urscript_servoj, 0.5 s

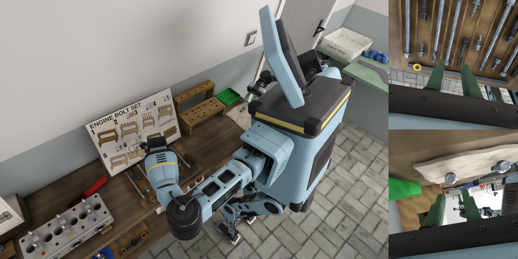R joints 65 76 -79 99 150 -60 72, 363 -285 55, -6 90 -42, -100 -6 1, 32. L joints 100 92 -94 122 84 -79 24, 337 456 98, 3 -2 -100, -10 -99 1, 31. Torso joints 474. Base. Camera -86 753 1002, 42 -50 -76, -71 -70 7
servoj([1.1414, 1.3217, -1.3849, 1.7327, 2.6165, -1.0396, 1.2498]) # right
rq_move(182) # right
servoj([1.7433, 1.6064, -1.6326, 2.1250, 1.4734, -1.3727, 0.4219]) # left
rq_move(184) # left
set_torso([0.474])
set_base([0.000, 0.000, 0.0000])

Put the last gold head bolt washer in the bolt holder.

servoj([1.1428, 1.3219, -1.3843, 1.7323, 2.6160, -1.0407, 1.2507]) # right
servoj([1.7489, 1.7837, -1.7752, 1.9943, 1.4662, -1.2479, 0.1185]) # left
